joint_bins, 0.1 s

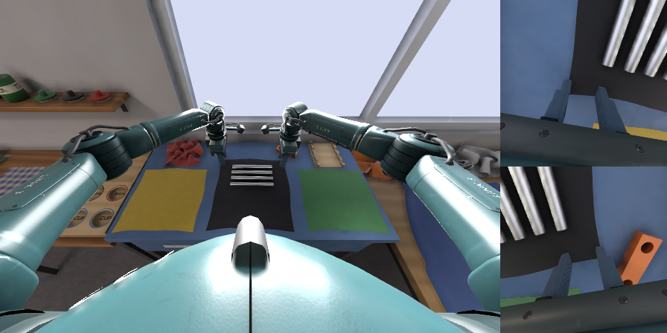R joints 73 21 -84 62 -102 80 -49, 571 -128 830, 1 5 -100, 100 0 1, 34. L joints 73 16 -84 57 -102 80 -50, 578 111 828, 0 -4 -100, -100 1 0, 34. Torso joints 394. Base. Head 0 49. Camera 107 0 1319, 66 0 -75, 0 -100 0

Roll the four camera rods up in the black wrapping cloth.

127 127 128 127 128 127 128 80 127 128 128 127 128 127 128 80 128 128 128 128 128 128
